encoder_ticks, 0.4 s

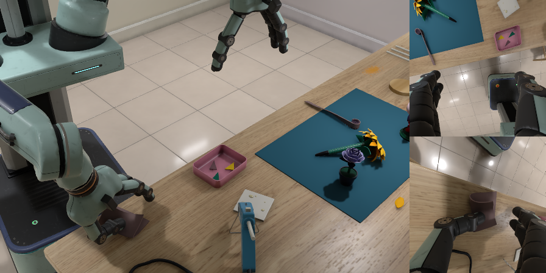R joints 0 74 24 39 -50 90 -123, 761 -36 14, -10 33 -94, -38 86 34, 58, tips 0 4 168, 15 85 177, -15 84 177. L joints -4 28 -16 77 -38 86 58, 629 383 229, 0 0 -100, 0 -100 0, 152, tips 0 92 177, 15 -91 178, -15 -91 178. Torso joints 402. Camera 1375 -238 745, -65 43 -62, 55 84 1
2045,2896,2320,2496,1475,3071,648,58,0,4,168,15,85,177,-15,84,177,2001,2370,1864,2922,1617,3030,2712,152,0,92,177,15,-91,178,-15,-91,178,402

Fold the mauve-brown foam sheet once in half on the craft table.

2043,2902,2322,2490,1481,3067,659,69,0,3,169,15,96,175,-15,95,176,1990,2382,1850,2908,1637,3042,2800,138,0,80,177,15,-78,178,-15,-78,178,402
